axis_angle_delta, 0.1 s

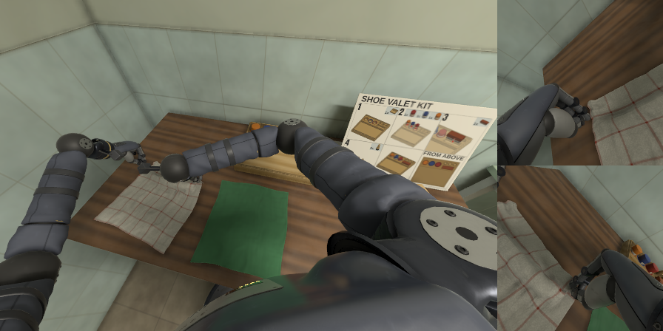R 521 17 54, 0 0 -100, 92 -39 0, 0, tips 14 35 124, 25 45 124, 5 47 125, -10 41 57, -22 41 51. L 678 216 54, 0 0 -100, -78 62 0, 0, tips 16 -52 120, 25 -49 125, 5 -44 122, -10 -42 56, -22 -42 50. Base. Head -22 52. Camera 120 -29 581, 57 -23 -79, -38 -92 0

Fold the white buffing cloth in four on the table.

right position: 0.0 0.0 0.0; thumb: 0.4 2.6 -1.1; index: -0.5 -0.9 -0.4; middle: 0.0 -1.2 -0.7; ring: 0.0 0.1 0.0; little: 0.1 0.0 0.0
left position: 0.0 0.0 0.0; thumb: -0.2 0.8 0.2; index: 0.0 0.0 0.1; middle: 0.0 -0.4 0.3; ring: 0.0 -0.1 0.1; little: 0.0 0.0 0.1
base: 0.0 0.0 0.0
head: 0.1 0.0
